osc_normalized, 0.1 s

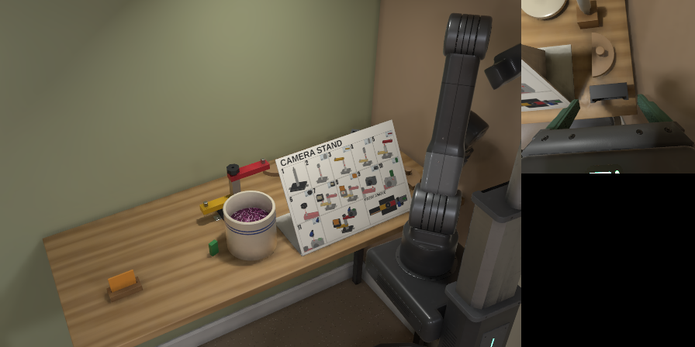R 322 -246 109, 37 3 -93, 6 -100 0, 106. Base. Camera -786 801 1191, 75 -29 -60, -39 -92 -5

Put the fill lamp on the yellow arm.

[0.016, 0.003, -0.032, -0.001, 0.000, 0.010, -0.93, 0.000, 0.000, 0.000]
